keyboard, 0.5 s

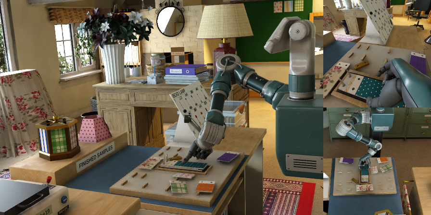R 73 532 1475, -57 78 25, 40 0 92, 36, tips 15 12 124, 15 82 125, 6 44 74, -10 40 66, -21 39 60. Camera 597, -1 21 98, 100 6 0

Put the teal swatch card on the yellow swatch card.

> a1 f13 s2 x12 thumb 0 5 0 index 0 -6 0 middle 0 -1 1 ring 1 0 0 little 0 -1 0
